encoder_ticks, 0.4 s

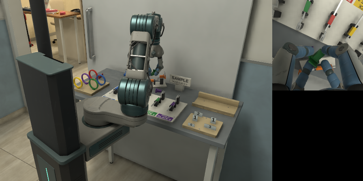R joints 71 -98 24 83 0 73 -54, 491 37 153, 0 0 -100, 15 99 0, 29, tips 0 -24 158, 26 0 160, 0 24 158, -24 0 160. Torso joints 574. Base. Camera -541 -725 682, 68 58 -45, 65 -76 1
2856,933,2317,2992,2044,2880,1436,29,0,-24,158,26,0,160,0,24,158,-24,0,160,574,0,0,2048

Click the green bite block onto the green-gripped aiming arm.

2950,944,2303,3075,2046,2812,1144,29,0,-24,158,19,0,158,0,24,158,-18,0,157,574,0,0,2048
